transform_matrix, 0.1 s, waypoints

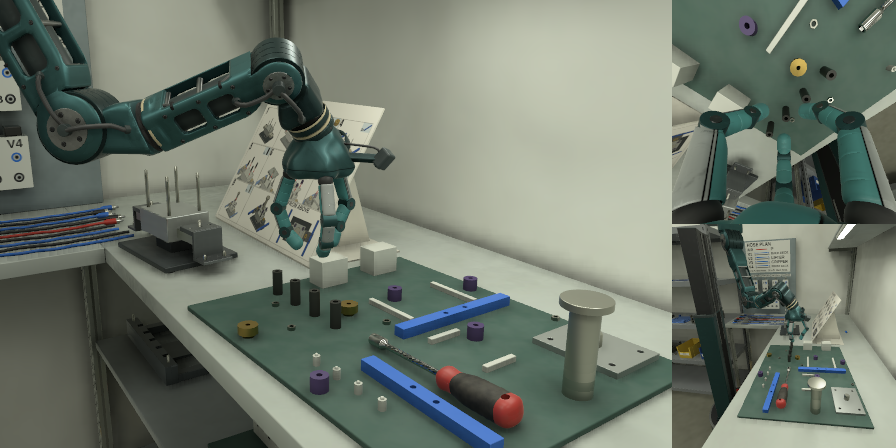R 382 -322 104, -1 1 -100, -100 4 1, 41, tips 0 -29 153, 25 14 152, -25 15 153. Base. Camera -260 -924 361, 72 64 -26, 66 -75 0
matrix: -0.044 -0.999 -0.006 0.382 -0.999 0.044 0.010 -0.322 -0.009 0.006 -1.000 0.104; gripper: 0.041; thumb: 0.000 -0.029 0.153; index: 0.025 0.014 0.152; middle: -0.025 0.015 0.153
base: 0.000 0.000 0.000

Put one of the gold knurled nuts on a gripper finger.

matrix: -0.201 -0.979 0.006 0.266 -0.980 0.201 0.001 -0.327 -0.002 -0.005 -1.000 0.081; gripper: 0.042; thumb: 0.000 -0.029 0.152; index: 0.025 0.014 0.153; middle: -0.026 0.015 0.153
